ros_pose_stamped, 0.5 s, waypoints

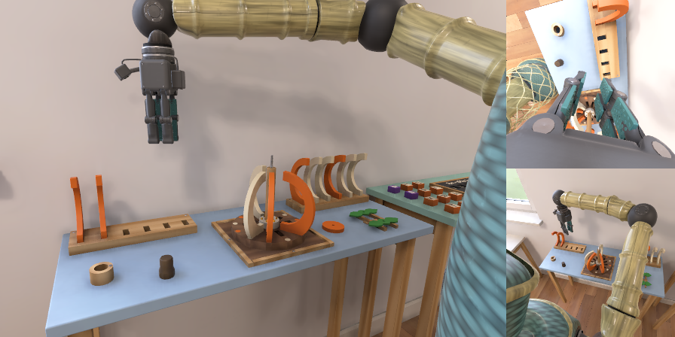R 749 86 257, -2 -2 -100, 79 -61 0, 28. Camera 106 321 348, 78 -58 -24, -59 -81 3
pose: {position: {x: 0.7493, y: 0.0859, z: 0.2574}, orientation: {x: 0.897, y: 0.442, z: -0.013, w: 0.004}}
gripper: {position: 0.0276}

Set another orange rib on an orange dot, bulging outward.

pose: {position: {x: 0.8410, y: 0.1880, z: 0.2151}, orientation: {x: 1.000, y: -0.020, z: -0.005, w: 0.006}}
